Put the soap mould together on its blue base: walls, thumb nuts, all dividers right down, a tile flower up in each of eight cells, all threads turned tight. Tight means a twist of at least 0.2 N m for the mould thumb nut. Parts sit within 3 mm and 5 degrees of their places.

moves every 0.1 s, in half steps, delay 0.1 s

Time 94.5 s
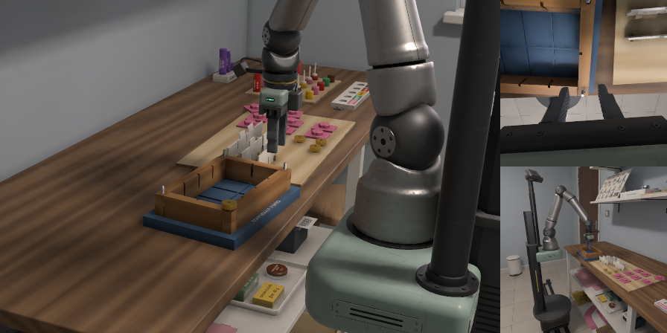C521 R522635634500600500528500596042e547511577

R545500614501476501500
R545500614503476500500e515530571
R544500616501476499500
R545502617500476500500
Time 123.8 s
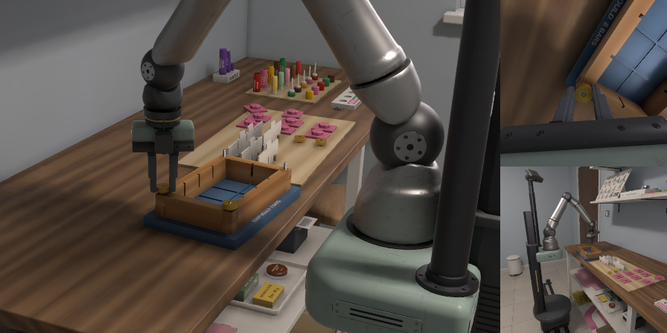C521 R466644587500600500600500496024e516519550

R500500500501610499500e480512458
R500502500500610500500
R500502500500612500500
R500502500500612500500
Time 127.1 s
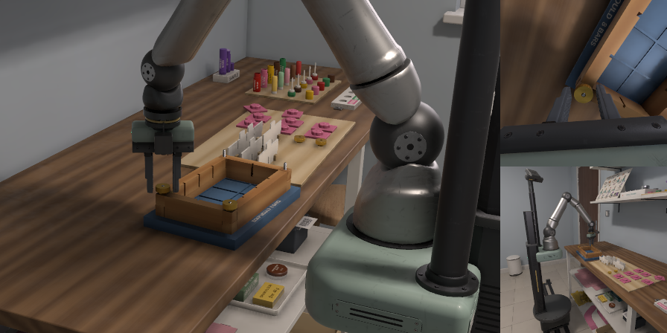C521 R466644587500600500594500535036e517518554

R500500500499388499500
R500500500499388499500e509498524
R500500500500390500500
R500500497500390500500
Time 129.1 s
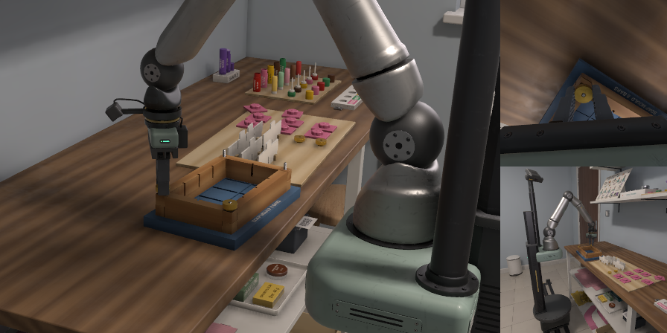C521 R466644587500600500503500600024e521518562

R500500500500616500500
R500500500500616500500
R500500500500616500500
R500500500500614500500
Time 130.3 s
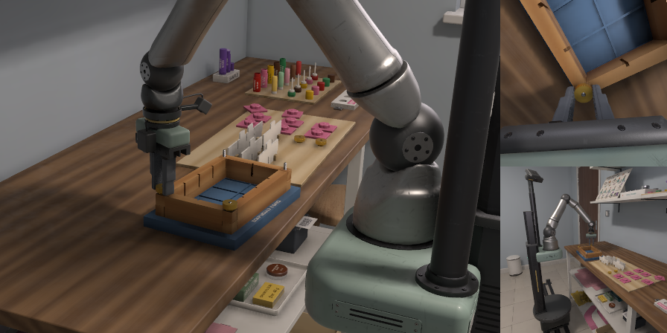C521 R466644587500600500556500417026e511522541

R500500500500522500500
R500500500500506500490
hold
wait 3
R500500500500502500512
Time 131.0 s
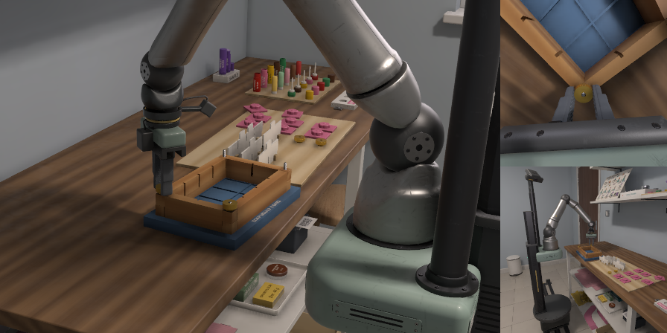C521 R466644587500600500547500412026e511523540

hold
hold
hold
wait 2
R500476500
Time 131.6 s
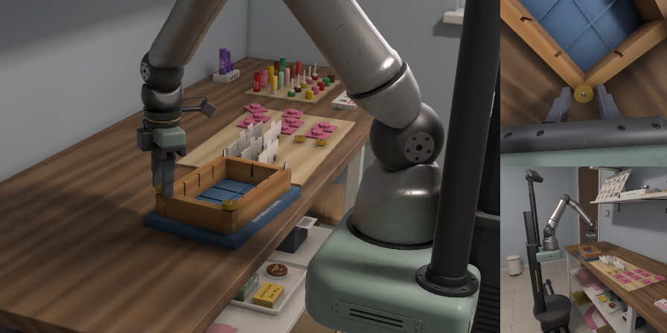C521 R466644587500600500547500411038e511523540

R504452507500496500500
R523456539501478501500
R541474572500460500500
R553488593499452499500
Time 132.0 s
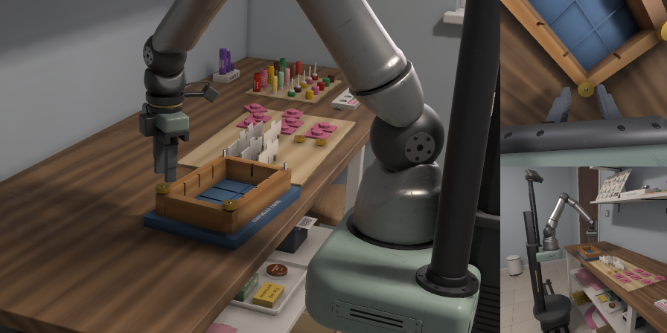C521 R470636593500600500557500418038e517518545

R557496598500448500504
R560500601500444500500
R558498602500444500500
R558500602500446500500
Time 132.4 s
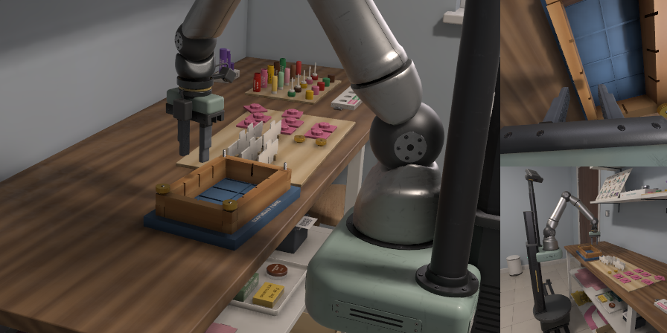C521 R484635618500600500588500452042e520518560

R557500601500446500500
R558500599501444499500
R558500599501444499500
R557500601500446500500
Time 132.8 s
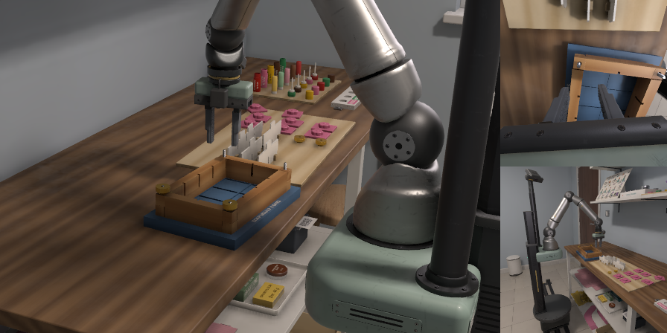C521 R496635638500600500599500487042e523520575

R557500601500446500500
R557500601501444501500
R557500601501444501500
R558500599500446500500
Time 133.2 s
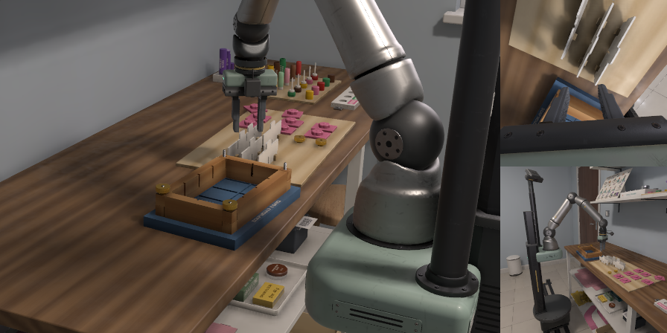C521 R508635660500600500596500529042e529525591

R557500601500446500500
R557500601500444500500
R558500602501444499500
R560500601503446500500
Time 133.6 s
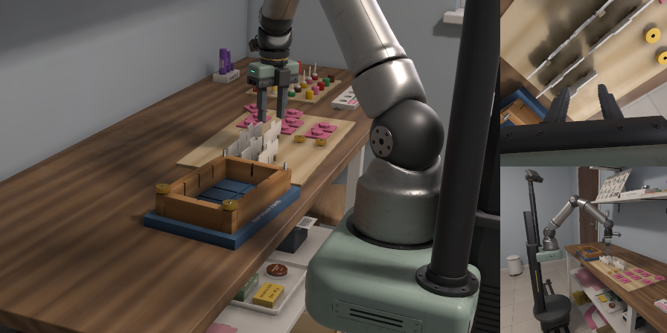C521 R521635683500600499575500566042e536534607

R557502598501446501500
R553510593500450500500
R546522583500456500500
R531540556501470501500
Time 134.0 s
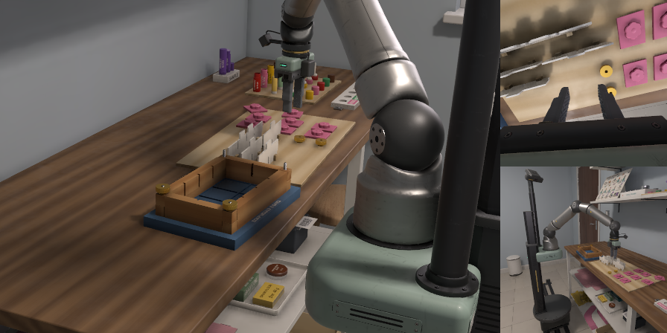C521 R534637704500600499544501590042e545548622

R516552529503484500500
R504546510e494524514
R501534501500498500500e491514505
R500518500
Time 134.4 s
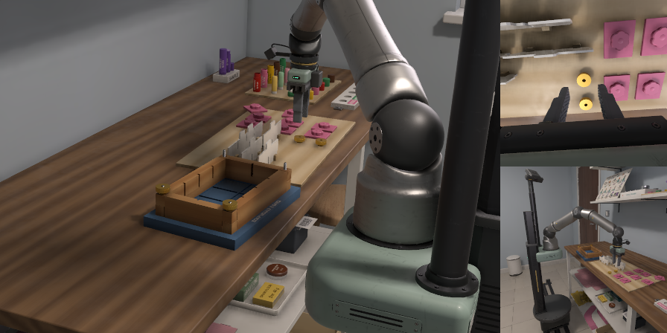C521 R537646710500600500533500594042e546555626

hold
hold
hold
R501524499
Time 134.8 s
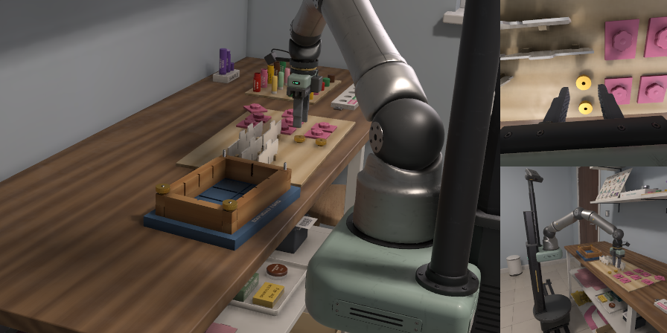C521 R537648710500600500533500594042e546555627

R501548499
R500550500
R500536500
R500520500
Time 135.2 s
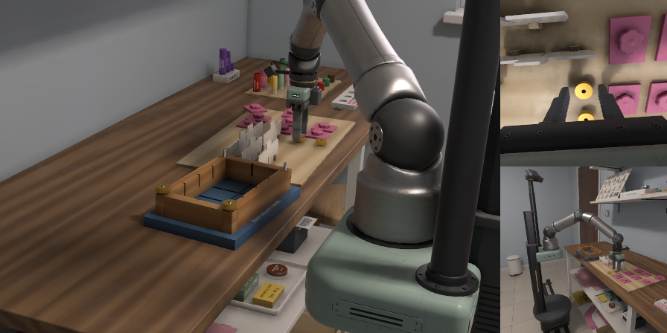C521 R537657710500600500533500594042e545560629

R500510500
hold
hold
R500498500501500499460
R500498500501500499460
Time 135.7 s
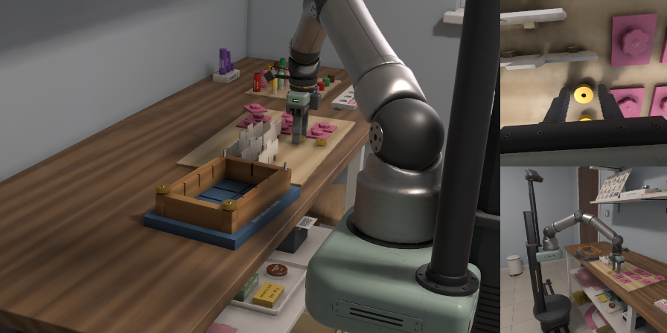C521 R537659710500600500533500594042e545560629

R500500500500500500464
hold
R500500500
hold
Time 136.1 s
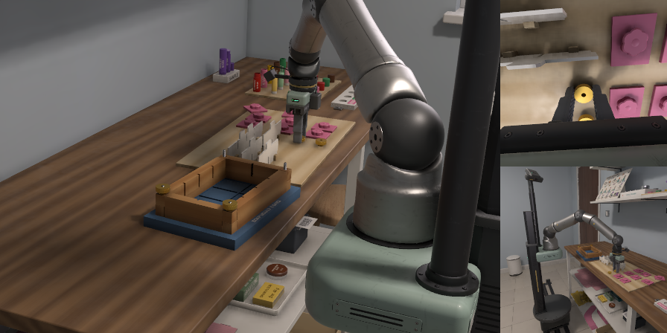C521 R537658710500600500533500594026e545560629

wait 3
R500472500
R500440500
R500408497500498500500
R493394490500490500500
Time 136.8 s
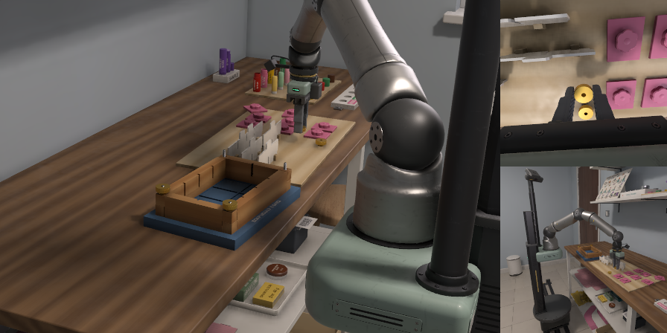C521 R537646710500600500532500595026e546554626

R473412460500460500500
R452446427500428500500
R442476406500410500500
R438492399499402499500
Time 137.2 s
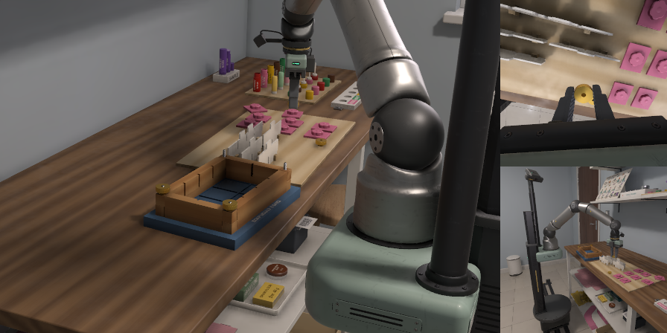C521 R528633695500600501485499599026e546537614

R435500399499402499500
R433500398499400499500
R436500398499400501500
R436500398499400501500
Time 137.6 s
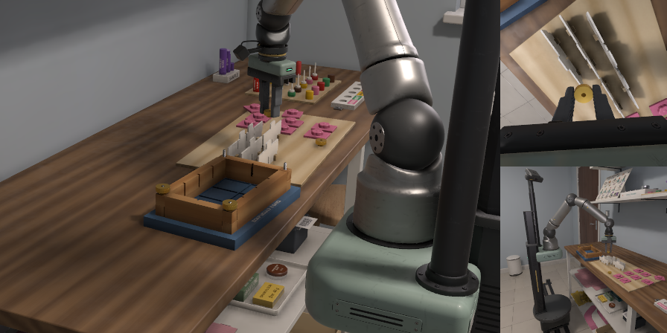C521 R514633673500600501420500560026e546526603

R438500399499400499500
R438500402499404499500
R443500411499412501500
R451502419499422501500
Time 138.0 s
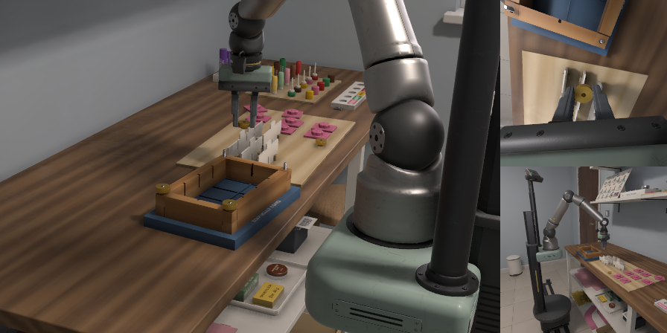C521 R500633651500600501400500490026e547520595

R458506435500436500500
R467510451500452500500
R484520474500474500500
R496526493
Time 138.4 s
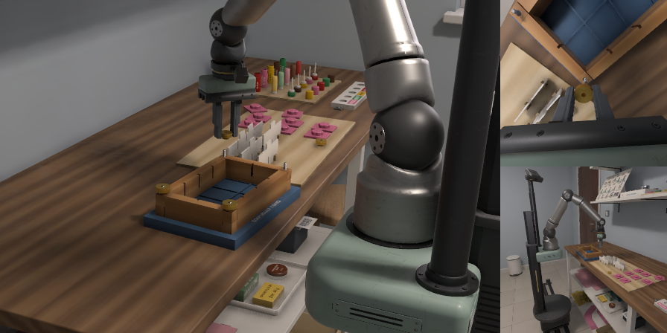C521 R493636640500600501411501454026e545519593

R500518500
R500506500
hold
hold
hold
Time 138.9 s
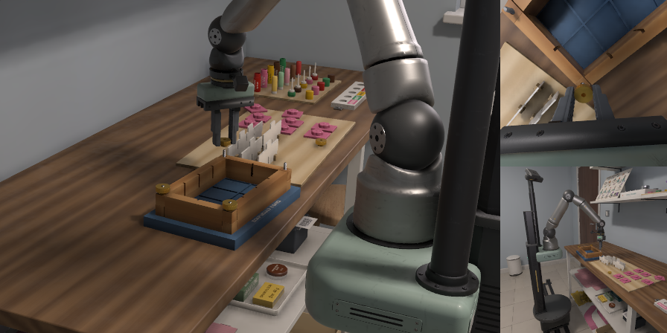C521 R493638640500600501411500454026e545520594

hold
hold
R500498503
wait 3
R501506499
R501510499
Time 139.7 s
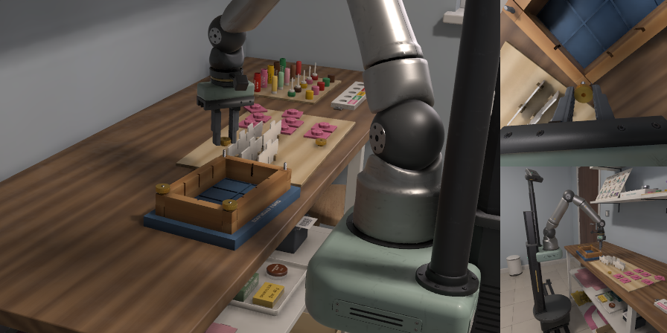C521 R493638640500600501411500455026e545521595

R500510500
R500510500
R500510500
R500510500
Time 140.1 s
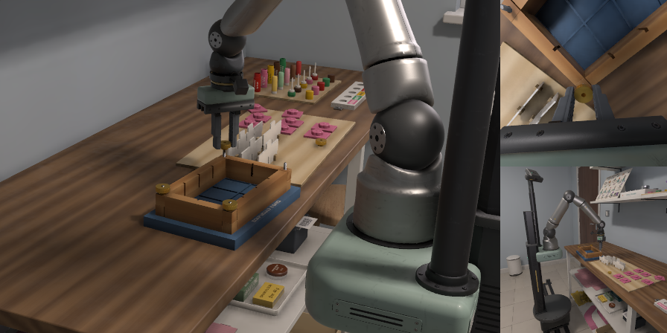C521 R493641640500600501411500455026e544521596

R500510500
R500510500
R500508500
R500508500
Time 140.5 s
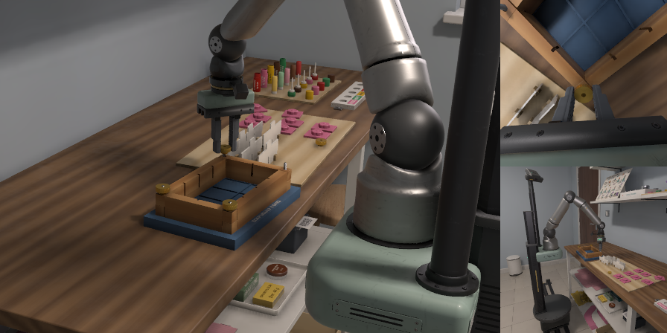C521 R493643640500600501411500455026e543522597

hold
hold
R500502500499522501500e490500493
R500502500499548501500
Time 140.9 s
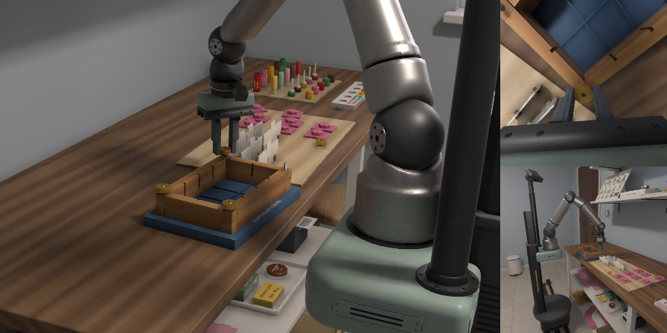C521 R493643640500600501410500457026e542522596

R500502500500578500500
R500502500500600500500
R500504500500610500500
R500504500500612500500
